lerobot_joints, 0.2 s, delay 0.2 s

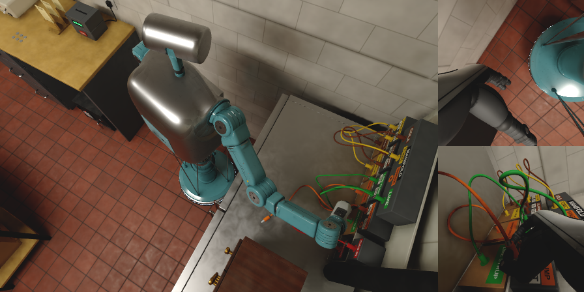R joints -22 48 99 74 69 -98 -90, 108 -772 1223, 25 -40 -88, 95 27 15, 3, tips 18 34 106, 18 59 107, 7 45 63. L joints 5 7 -33 27 17 -40 26, 93 230 658, -75 -4 -66, -65 -16 75, 96, tips 15 12 123, 21 -106 124, 4 -106 125. Torso joints 524. Base. Camera -298 -560 2282, 25 30 -92, 70 -71 -5
{"right_j1.pos": -22.0, "right_j2.pos": 48.2, "right_j3.pos": 98.6, "right_j4.pos": 73.5, "right_j5.pos": 69.2, "right_j6.pos": -98.0, "right_j7.pos": -89.7, "right_grip.pos": 3, "right_thumb_x.pos": 17.6, "right_thumb_y.pos": 33.6, "right_thumb_z.pos": 105.8, "right_index_x.pos": 18.2, "right_index_y.pos": 58.6, "right_index_z.pos": 107.5, "right_middle_x.pos": 6.6, "right_middle_y.pos": 44.8, "right_middle_z.pos": 62.8, "left_j1.pos": 4.8, "left_j2.pos": 6.6, "left_j3.pos": -33.2, "left_j4.pos": 26.5, "left_j5.pos": 17.3, "left_j6.pos": -39.8, "left_j7.pos": 25.7, "left_grip.pos": 100, "left_thumb_x.pos": 15.2, "left_thumb_y.pos": 12.0, "left_thumb_z.pos": 123.1, "left_index_x.pos": 21.2, "left_index_y.pos": -105.7, "left_index_z.pos": 124.2, "left_middle_x.pos": 4.1, "left_middle_y.pos": -106.2, "left_middle_z.pos": 125.3, "t1.pos": 524.1, "forward.pos": 0.0, "left.pos": 0.0, "turn_left.pos": 0.0}

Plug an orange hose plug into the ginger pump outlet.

{"right_j1.pos": -21.8, "right_j2.pos": 51.4, "right_j3.pos": 97.3, "right_j4.pos": 66.5, "right_j5.pos": 68.4, "right_j6.pos": -95.4, "right_j7.pos": -93.2, "right_grip.pos": 0, "right_thumb_x.pos": 19.2, "right_thumb_y.pos": 45.1, "right_thumb_z.pos": 100.5, "right_index_x.pos": 21.1, "right_index_y.pos": 45.6, "right_index_z.pos": 99.6, "right_middle_x.pos": 6.6, "right_middle_y.pos": 44.3, "right_middle_z.pos": 63.1, "left_j1.pos": 4.8, "left_j2.pos": 6.6, "left_j3.pos": -33.2, "left_j4.pos": 26.5, "left_j5.pos": 17.3, "left_j6.pos": -39.8, "left_j7.pos": 25.8, "left_grip.pos": 100, "left_thumb_x.pos": 15.2, "left_thumb_y.pos": 12.0, "left_thumb_z.pos": 123.1, "left_index_x.pos": 21.2, "left_index_y.pos": -105.6, "left_index_z.pos": 124.2, "left_middle_x.pos": 4.1, "left_middle_y.pos": -106.2, "left_middle_z.pos": 125.3, "t1.pos": 524.1, "forward.pos": 0.0, "left.pos": -0.1, "turn_left.pos": 0.0}
